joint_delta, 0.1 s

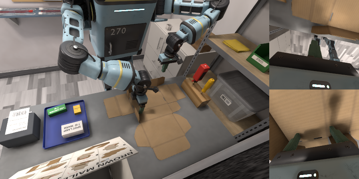R joints 96 19 -110 92 83 -68 -9, 439 -64 15, 0 1 -100, 100 -10 0, 99. L joints 119 43 -126 134 83 -64 82, 309 189 100, 0 0 -100, -11 -99 0, 0. Torso joints 501. Base. Camera 793 -343 673, -53 37 -76, 44 89 12

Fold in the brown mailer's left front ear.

R486496491496488512506501 L437505501512385497558501 B500500500
